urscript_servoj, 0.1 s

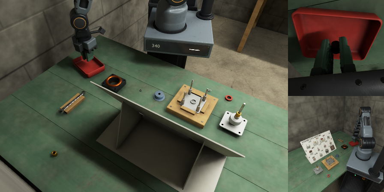R joints 65 41 116 0 23 -41, 229 -361 862, 0 0 -100, 41 91 0, 15. Torso joints 569. Base. Camera 967 16 1465, -66 -10 -74, -16 99 1
servoj([1.1327, 0.7162, 2.0191, -0.0059, 0.4088, -0.7097])
rq_move(215)
set_torso([0.569])
set_base([0.000, 0.000, 0.0000])

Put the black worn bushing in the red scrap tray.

servoj([1.1240, 0.7931, 1.9779, -0.0026, 0.3690, -0.7043])
rq_move(255)
set_base([0.000, 0.000, -0.0002])
